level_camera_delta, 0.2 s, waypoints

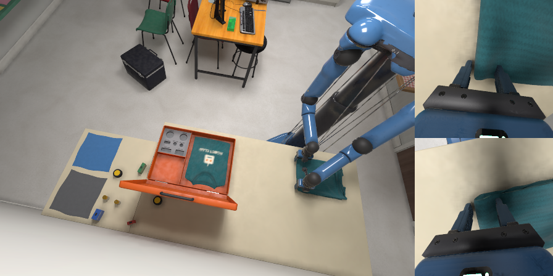R 746 1351 488, 12 99 -2, 98 -12 -18, 52. L 711 1353 287, 12 99 -2, 98 -12 -17, 52. Base. Camera 1377, 5 90 43, 100 -5 0

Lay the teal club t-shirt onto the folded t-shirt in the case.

R501504500 L500504500500500500500 B500500500
